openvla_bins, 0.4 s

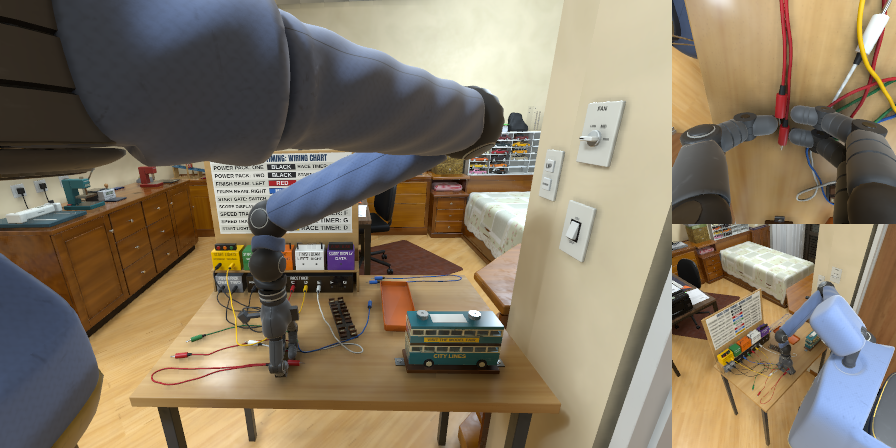R -122 335 748, 10 95 31, 1 -31 95, 14, tips 0 -19 159, 15 17 160, -15 17 160. Base. Camera 556, -2 -95 -31

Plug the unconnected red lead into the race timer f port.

133 128 128 128 128 128 23 128 128 128 128 128 128 128 128 128 128 128 128
